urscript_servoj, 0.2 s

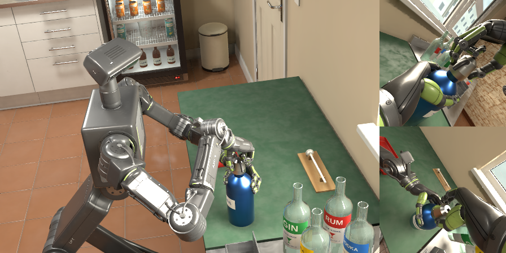R joints 70 49 -49 125 73 -87 32, 419 -134 236, -1 1 -100, 80 59 0, 37, tips 16 21 124, 24 73 125, 6 73 125, -10 40 64, -21 39 58. L joints 36 21 -58 105 -125 22 -110, 420 -145 157, -25 -95 -19, -97 26 -3, 73, tips 33 -2 123, 24 -87 125, 4 -91 125, -12 -93 121, -27 -92 108. Torso joints 378. Base. Camera 317 -1529 1277, -3 85 -53, 100 -3 -9
servoj([1.2185, 0.8586, -0.8610, 2.1890, 1.2810, -1.5134, 0.5522]) # right
rq_move(156) # right
set_thumb([0.016, 0.021, 0.124]) # right
set_index([0.024, 0.073, 0.125]) # right
set_middle([0.006, 0.073, 0.125]) # right
set_ring([-0.010, 0.040, 0.064]) # right
set_little([-0.021, 0.039, 0.058]) # right
servoj([0.6268, 0.3728, -1.0198, 1.8286, -2.1863, 0.3897, -1.9219]) # left
rq_move(62) # left
set_thumb([0.033, -0.002, 0.123]) # left
set_index([0.024, -0.087, 0.125]) # left
set_middle([0.004, -0.091, 0.125]) # left
set_ring([-0.012, -0.093, 0.121]) # left
set_little([-0.027, -0.092, 0.108]) # left
set_torso([0.378])
set_base([0.000, 0.000, 0.0000])

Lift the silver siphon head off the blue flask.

servoj([1.2101, 0.8620, -0.8381, 2.1275, 1.3893, -1.4682, 0.3352]) # right
rq_move(196) # right
set_thumb([0.017, 0.046, 0.118]) # right
set_index([0.023, 0.059, 0.122]) # right
set_middle([0.005, 0.060, 0.121]) # right
set_ring([-0.010, 0.040, 0.061]) # right
set_little([-0.020, 0.040, 0.055]) # right
servoj([0.6217, 0.3757, -1.0371, 1.8031, -2.1687, 0.3937, -1.9269]) # left
rq_move(100) # left
set_thumb([0.021, -0.051, 0.116]) # left
set_index([0.020, -0.059, 0.121]) # left
set_middle([0.004, -0.080, 0.124]) # left
set_ring([-0.013, -0.087, 0.122]) # left
set_little([-0.027, -0.086, 0.110]) # left
set_base([0.000, 0.000, -0.0001])
